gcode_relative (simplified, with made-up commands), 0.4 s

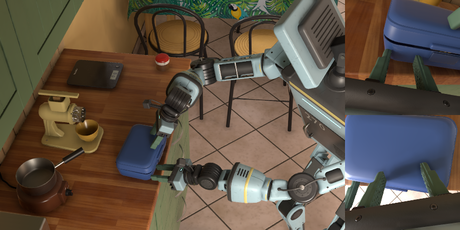R 583 -372 92, 39 -23 -89, -53 -85 -1, 60. L 632 -283 23, 54 -79 -29, -83 -56 1, 39. Camera 1207 772 1484, -38 -61 -70, -82 56 -4

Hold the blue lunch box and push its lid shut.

T1 G91 G1 X-0.3 Y0.3 Z-9.4
T2 G91 G1 X0.7 Y-1.2 Z-0.2
